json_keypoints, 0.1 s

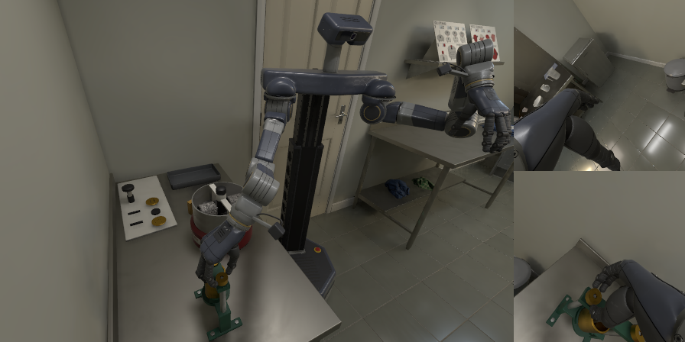R 657 -446 223, 1 -1 -100, 46 -89 1, 28, tips 12 26 124, 25 68 125, 7 70 125, -10 43 56, -22 41 51. L 487 253 499, 0 0 -100, -100 0 0, 96, tips 15 12 123, 21 -106 124, 4 -106 125, -13 -107 122, -28 -104 102. Base. Camera 1048 -427 734, -86 12 -49, 12 99 4
{"right": {"points": [656.0, -445.0, 343.4, 645.6, -424.3, 223.2, 667.7, -467.1, 223.6], "thumb": [12.2, 25.9, 123.9], "index": [25.2, 68.3, 124.8], "middle": [6.6, 69.9, 125.2], "ring": [-10.4, 43.2, 55.7], "little": [-22.0, 41.5, 50.9]}, "left": {"points": [487.4, 253.2, 619.1, 429.2, 252.9, 499.2, 545.2, 252.9, 499.0], "thumb": [15.1, 12.0, 123.1], "index": [21.1, -105.7, 124.2], "middle": [4.0, -106.2, 125.3], "ring": [-12.5, -106.9, 121.5], "little": [-28.1, -104.4, 102.2]}, "base": [0.0, 0.0, 0.000]}

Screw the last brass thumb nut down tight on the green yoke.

{"right": {"points": [656.1, -446.3, 362.6, 641.0, -416.9, 242.6, 670.7, -475.7, 242.5], "thumb": [13.2, 12.9, 123.9], "index": [25.2, 81.3, 124.8], "middle": [6.6, 79.9, 125.1], "ring": [-10.4, 42.2, 57.7], "little": [-21.0, 39.5, 53.9]}, "left": {"points": [488.1, 253.3, 618.7, 429.9, 253.0, 498.8, 545.9, 252.9, 498.6]}, "base": [0.1, 0.0, 0.000]}
